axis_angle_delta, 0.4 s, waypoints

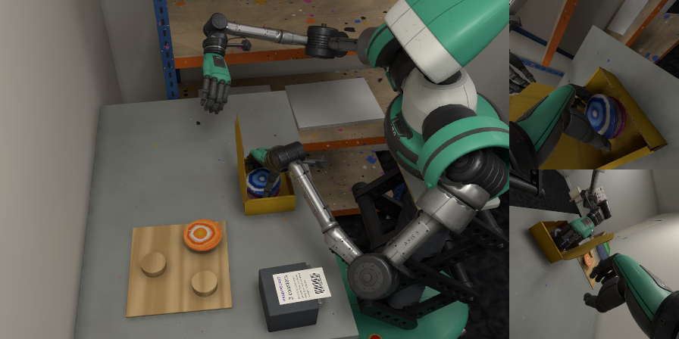R 551 -251 174, 36 35 -87, -30 92 24, 32, tips 15 23 124, 21 70 125, 4 70 125, -12 71 122, -27 73 109. L 433 -76 45, 29 -1 -96, -2 100 -1, 90, tips 15 7 124, 21 -98 125, 4 -97 125, -12 -91 121, -27 -92 108. Base. Camera 567 885 1068, -8 -70 -71, -99 11 0

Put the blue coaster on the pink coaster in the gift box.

right position: 0.0 0.0 0.0; gripper: 3.2; thumb: -0.1 -0.1 0.0; index: 0.0 0.0 0.0; middle: 0.0 -0.1 0.0; ring: 0.0 0.1 0.0; little: 0.0 0.0 0.0
left position: 0.0 0.0 -2.5; rotation: -0.33 -0.94 -0.08 0.2; gripper: 7.6; thumb: -0.1 -0.5 0.1; index: 0.0 0.3 0.0; middle: 0.0 0.1 0.0; ring: 0.0 0.0 0.0
base: 0.0 0.0 0.0
